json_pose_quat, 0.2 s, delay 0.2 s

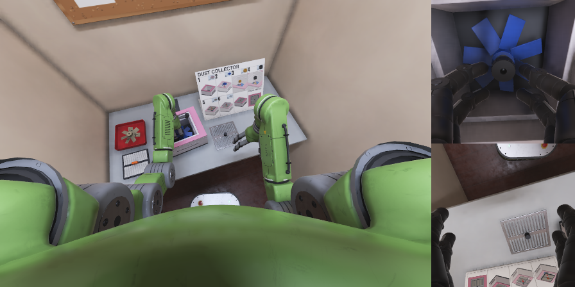R 347 -175 1032, 0 0 -100, 0 100 0, 126, tips 18 -74 147, 18 74 147, -18 74 147, -18 -74 147. L 519 201 877, 0 0 -100, -96 -29 0, 36, tips 18 26 146, 18 -26 147, -18 -26 146, -18 26 147. Base. Camera 92 -3 1624, 41 -2 -91, -5 -100 0
{"right": {"position": [0.347, -0.175, 1.032], "rotation": [0.001, 0.000, -1.000, 0.000], "gripper": 0.126, "thumb": [0.018, -0.074, 0.147], "index": [0.018, 0.074, 0.147], "middle": [-0.018, 0.074, 0.147], "ring": [-0.018, -0.074, 0.147]}, "left": {"position": [0.519, 0.201, 0.877], "rotation": [0.002, 0.802, -0.597, 0.000], "gripper": 0.036, "thumb": [0.018, 0.026, 0.146], "index": [0.018, -0.026, 0.147], "middle": [-0.018, -0.026, 0.146], "ring": [-0.018, 0.026, 0.147]}, "base": [0.000, 0.000, 0.000]}

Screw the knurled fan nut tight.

{"right": {"rotation": [0.000, 0.000, -1.000, 0.000]}, "left": {"position": [0.518, 0.200, 0.877], "rotation": [0.002, 0.821, -0.571, 0.000]}}
